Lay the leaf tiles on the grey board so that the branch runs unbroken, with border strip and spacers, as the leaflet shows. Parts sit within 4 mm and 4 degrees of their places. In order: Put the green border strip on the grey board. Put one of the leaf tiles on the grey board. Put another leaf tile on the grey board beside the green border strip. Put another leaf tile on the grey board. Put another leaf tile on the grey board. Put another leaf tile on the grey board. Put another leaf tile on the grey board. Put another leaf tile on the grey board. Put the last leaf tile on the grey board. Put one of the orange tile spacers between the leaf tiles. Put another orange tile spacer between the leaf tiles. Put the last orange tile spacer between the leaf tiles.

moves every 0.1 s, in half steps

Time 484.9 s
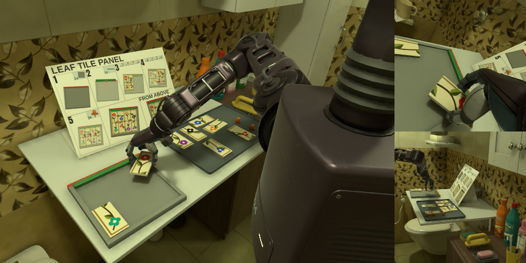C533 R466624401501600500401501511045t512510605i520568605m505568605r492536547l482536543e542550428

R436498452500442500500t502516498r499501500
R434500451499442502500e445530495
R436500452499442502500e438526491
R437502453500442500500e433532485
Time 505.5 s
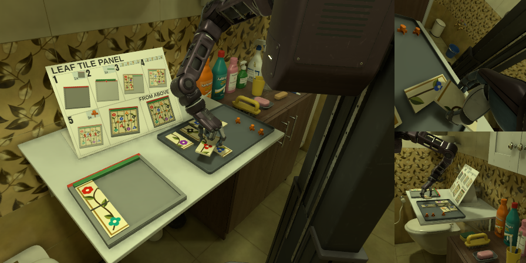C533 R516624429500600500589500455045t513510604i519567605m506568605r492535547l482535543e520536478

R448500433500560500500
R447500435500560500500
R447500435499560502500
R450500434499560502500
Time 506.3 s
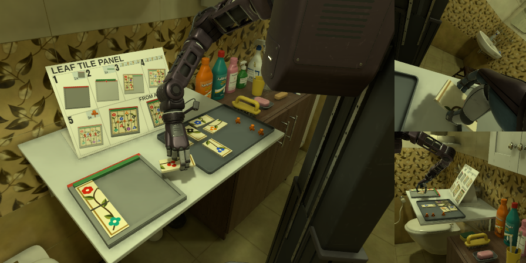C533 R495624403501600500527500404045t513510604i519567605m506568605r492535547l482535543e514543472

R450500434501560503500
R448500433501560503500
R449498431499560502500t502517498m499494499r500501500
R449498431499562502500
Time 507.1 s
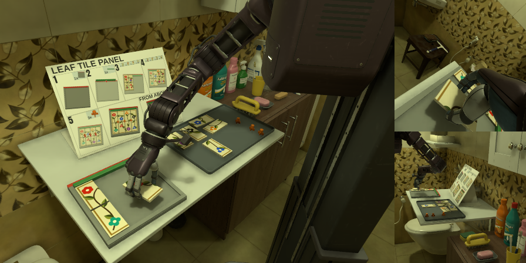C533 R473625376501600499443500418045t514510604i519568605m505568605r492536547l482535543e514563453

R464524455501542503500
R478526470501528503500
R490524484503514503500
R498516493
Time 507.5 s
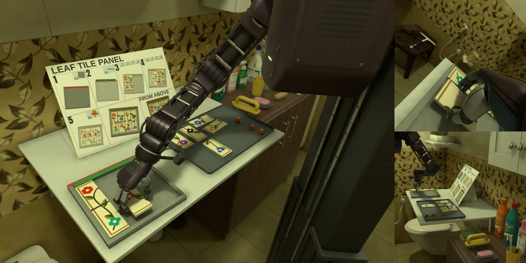C533 R468631369501600500426501432045t514510604i519568605m505568605r492536547l482535543e517571443

R499506497501502503500
hold
hold
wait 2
Rt500516498i500490499
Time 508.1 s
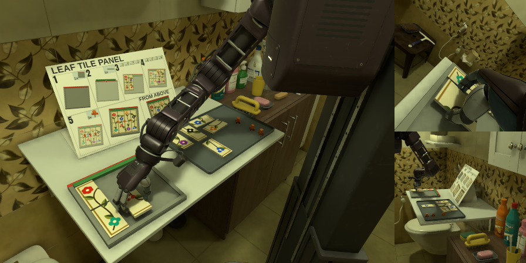C533 R468631369500600500426500433045t514510604i519568605m505568605r492536547l482535543e517572442

hold
R501500496
hold
hold
hold
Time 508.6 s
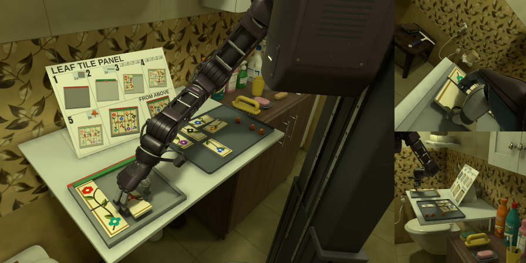C533 R468631369500600500426500433045t513510604i520567605m505568605r492536547l482535543e517572442

R501506498
R501512498
R501514498
R503514499
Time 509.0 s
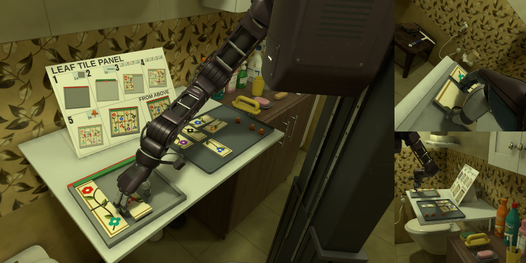C533 R468633369500600500426500433045t513510604i520567605m505568605r492536547l482535543e517572441

R503510497
R504506495t501512499i499492499m500495499
R504502495t500504500i500497500m500498500
R503500497t500499500i500501500m500501500
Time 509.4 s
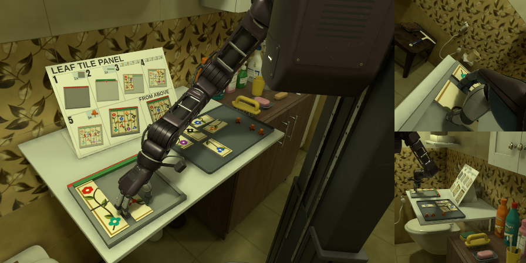C533 R468635369500600500426500433046t513509605i520568605m505568605r492536547l482535543e518573440

R503500499t500497500i500503500m500503500
R503500499499500502500t500497500i500504500m500504500
R498494506490500512500t500497500
R494488513481500521500i500502500
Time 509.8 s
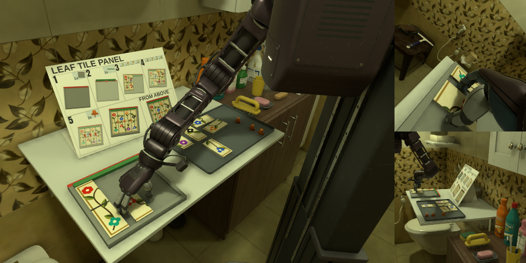C533 R468634370494600495426492433053t513506605i520572605m505572605r492536547l482535543e520573442

R493492515484500516500t500499500r500500501l500499503
R492496512r500498505
R491500501499500502500t500501500r500499504l501498505
R492502493l500500503
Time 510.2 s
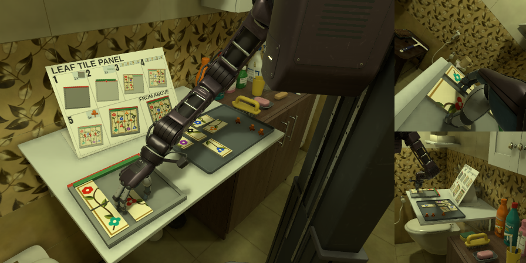C533 R466633371489599490427485434054t513505605i520572605m505572605r492535551l482533547e523573445

R492500487r500499503l500500502
R490500484l500500501
R490500484r500499503l501499502
R492500487
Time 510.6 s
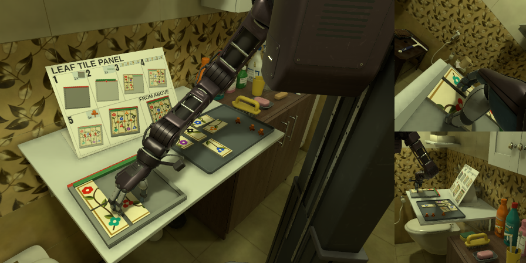C533 R464633369489599490427485434054t512505604i520572605m505572605r492533554l482533549e521573442

R495500490
R498500493t500501500
R499500496
Rt500502500
hold
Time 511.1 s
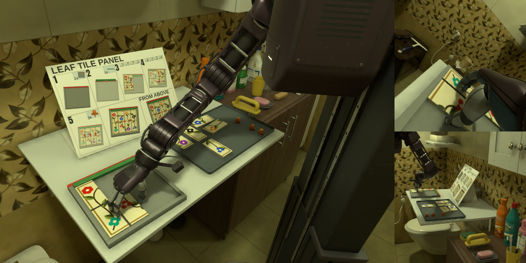C533 R463633368489599490427485434054t512505604i520572605m505572605r492533555l482533550e520574441

Rt501502500
hold
hold
R503496499t501500500i500501500m500502500
R504492501
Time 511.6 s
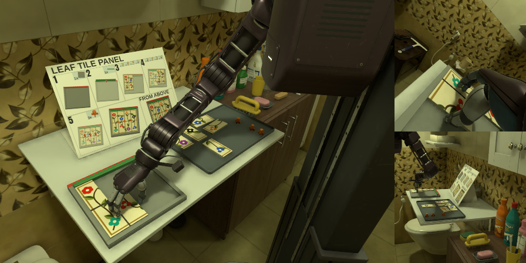C533 R464633368489599490427485434054t513506604i520573605m505573605r492533555l482533550e520574441

R506484506i500501500m500501500
R508474513500504500500t499499500
R517466533501514498500
R527466555503524497500
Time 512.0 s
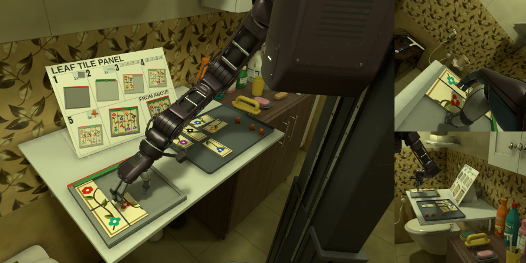C533 R466627373489599491422486439055t513505604i520573605m505574605r492533555l482533550e523573446

R536474577504530495500
R542486593504536495500e564486556
R544496600504540493500
R545500603505542491500
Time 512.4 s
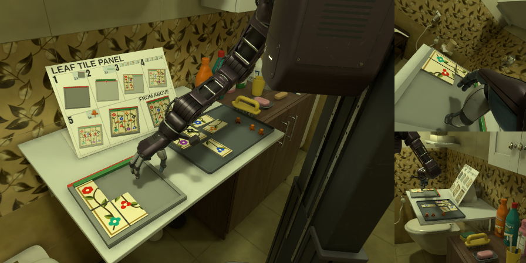C533 R475624394492600496408491461056t512505604i520573605m505574605r492533555l482533550e537570457

R544500604506542489500
R544500604504542489500
R546502607503542490500
R546502607502542492500
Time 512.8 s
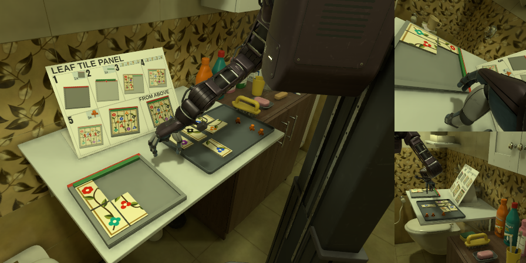C533 R485624416499600499400499490056t512505604i520573605m505574605r492533555l482533550e550564467

R546502605501542496500e551448546
R546500607501542498500
R546500607501542498500
R546500605503542499500
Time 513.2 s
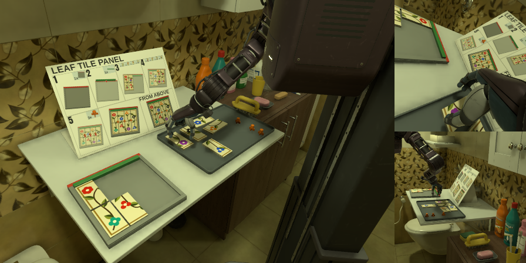C533 R495624439500600499402500521056t512505604i520573605m505574605r492533555l482533550e561552476

R547500603502542501500
R546502607502542501500
R546502607503542499500e514436530
R546500605501542498500
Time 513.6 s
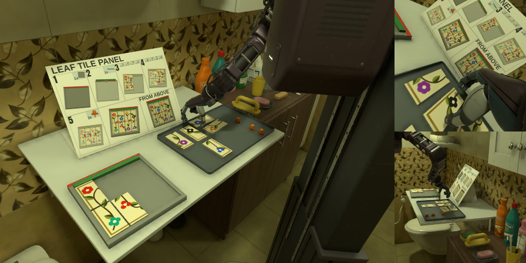C533 R505624462500600500413500550056t512505604i520573605m505574605r492533555l482533550e566539482

R543504602500542500500
R542510599502540501500
R537520587503534499500
R531530569503528499500
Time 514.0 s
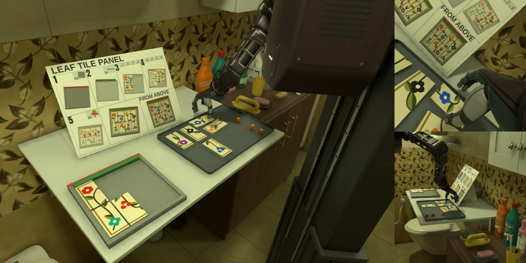C533 R513627482500600500429500571056t512505604i520573605m505574605r492533555l482533550e567531485

R518532542500518500500
R508528520500510500500
R501516503
hold
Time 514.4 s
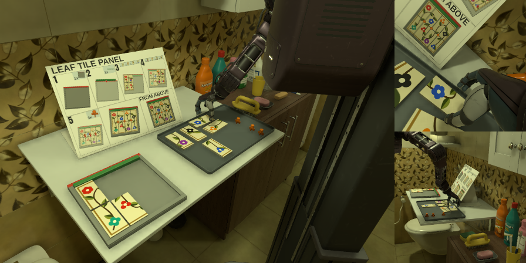C533 R515632486500600499434500575056t512505604i520573605m505574605r492533555l482533550e570535483

R499500497
hold
R499500502
R500498513
R499496529504498501500
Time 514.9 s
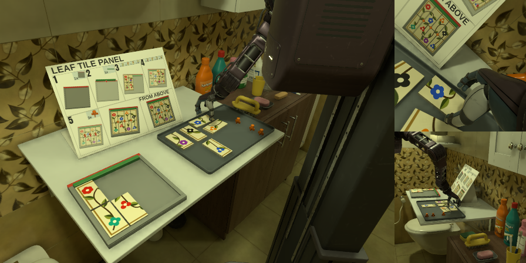C533 R515632487500600500434500575056t512505604i520573605m505574605r492533555l482533550e570535483

R500496552512498508500e504494501
R502496566522500517500e518510491
R505496558523500520500e528520484
R504498539522500517500
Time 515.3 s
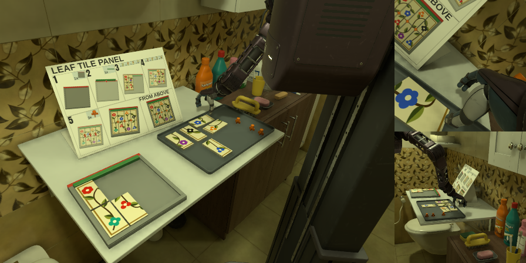C533 R515631500490599511434485574056t512505604i520573605m505574605r492533555l482533550e573536482

R503506518513500511500
R499512504
R496514499
R497514497
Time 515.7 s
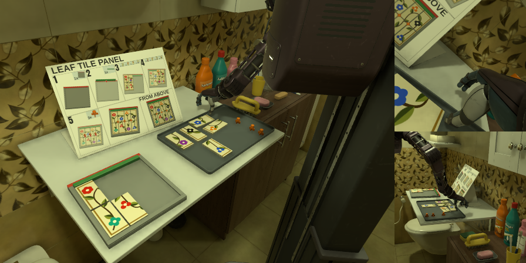C533 R515633503486597517435478573056t512505604i520573605m505574605r492533555l482533550e575541479

hold
R497502495
R498500493
R497500489
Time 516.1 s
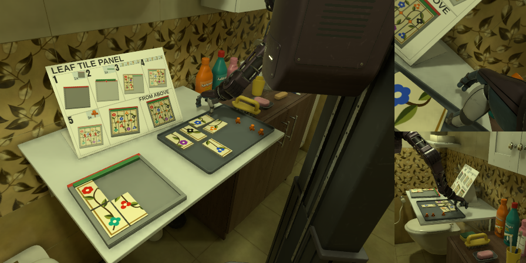C533 R515635502486597517435478573055t512505604i520573605m505574605r492533555l482533550e576542478

R495500482
R495500475t501500500
R495500469
R494498465
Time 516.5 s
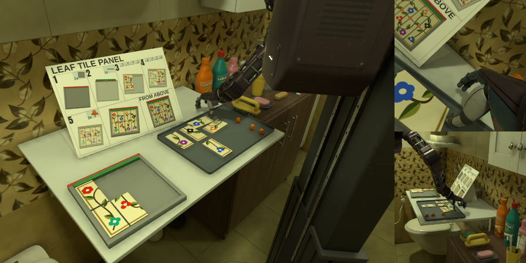C533 R515635498486597517435478573055t512505604i520573605m505574605r492533555l482533550e576543478

R494498465
R494500465t502499500
R494500467
R495500471
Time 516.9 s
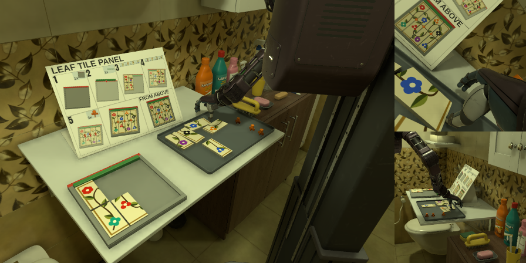C533 R514635491486597517435478573055t512505604i520573605m505574605r492533555l482533550e577545476

R497500478
R497500484t503499500
hold
R497498495
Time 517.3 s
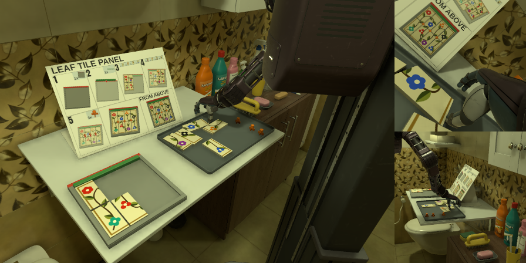C533 R514635488486597517435478573055t512505604i520573605m505574605r492533555l482533550e578546475

R501494498
R501488498498502499500e494484513
R495486490492506493500
R486488477485510487500t499500500
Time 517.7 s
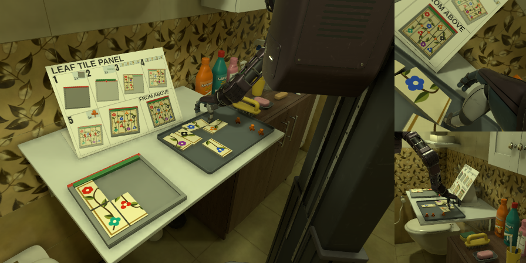C533 R514633487487598515436481574056t514505604i520573605m505574605r492533555l482533550e576544477

R479494455478518483500
R473500439476524482500
R476504444483522486500
R484502459494516494500
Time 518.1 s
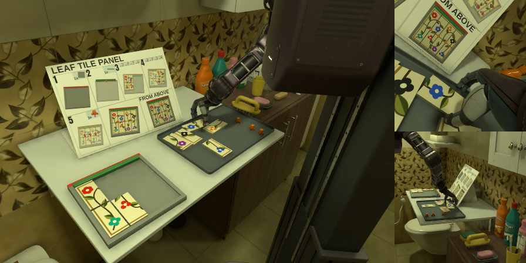C533 R509633477500600502446498584056t513505604i520573605m505574605r492533555l482533550e571547477

R492500479
hold
hold
hold
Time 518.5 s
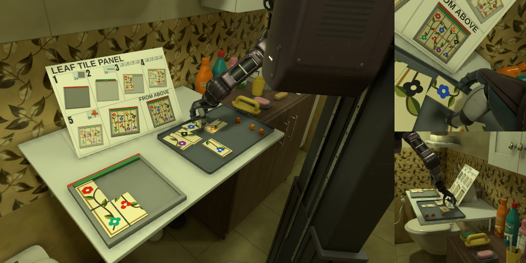C533 R509633474500600501449499586056t513505604i520573605m505574605r492533555l482533550e571549476

R499500497
R497496497500496500500
R494490498498490499500
R492494499498486499500t499501500i500499500m500499500
